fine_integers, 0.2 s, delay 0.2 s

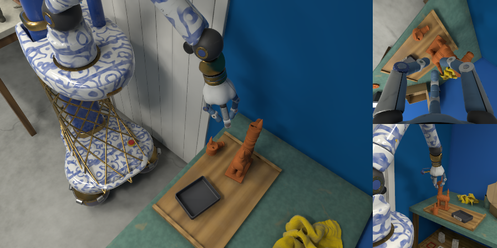R 582 216 209, 30 14 -94, 82 46 33, 24, tips 0 -21 147, 17 10 147, -17 10 147. Camera 899 -218 883, -44 39 -80, 62 78 4
58196,21629,20880,14849,25192,4098,2448,0,-2052,14688,1745,1007,14674,-1749,980,14660

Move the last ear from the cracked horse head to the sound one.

60849,23042,24843,10913,26895,4079,2468,0,-2059,14686,1759,1006,14671,-1675,993,14657
